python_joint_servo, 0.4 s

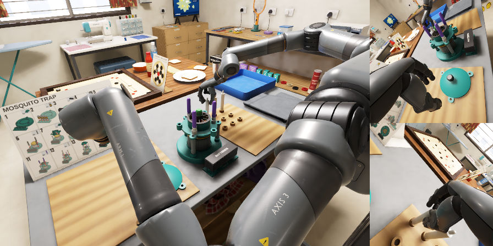R joints 85 49 -89 79 -105 44 -141, 652 -43 122, 0 -1 -100, 94 33 0, 25, tips 17 26 124, 25 66 125, 6 68 125, -13 41 66. L joints -19 68 36 116 102 -84 -39, 420 448 203, 0 0 -100, -64 76 0, 45, tips 17 -16 124, 26 -78 125, 6 -78 124, -15 -78 121. Torso joints 604. Base. Camera -22 574 598, 68 -48 -55, -60 -80 -4
right.servo_j([1.486, 0.850, -1.547, 1.381, -1.837, 0.771, -2.462])
right.gripper.move(0.025)
right.move_thumb(0.017, 0.026, 0.124)
right.move_index(0.025, 0.066, 0.125)
right.move_middle(0.006, 0.068, 0.125)
right.move_ring(-0.013, 0.041, 0.066)
left.servo_j([-0.330, 1.178, 0.622, 2.018, 1.774, -1.473, -0.676])
left.gripper.move(0.045)
left.move_thumb(0.017, -0.016, 0.124)
left.move_index(0.026, -0.078, 0.125)
left.move_middle(0.006, -0.078, 0.124)
left.move_ring(-0.015, -0.078, 0.121)
torso.move(0.604)
base.move(0.000, 0.000, 0.000)

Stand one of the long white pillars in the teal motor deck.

right.servo_j([1.478, 0.846, -1.550, 1.377, -1.846, 0.762, -2.457])
right.gripper.move(0.010)
right.move_thumb(0.017, 0.032, 0.124)
right.move_index(0.024, 0.056, 0.125)
right.move_middle(0.006, 0.059, 0.125)
left.move_thumb(0.016, -0.015, 0.124)
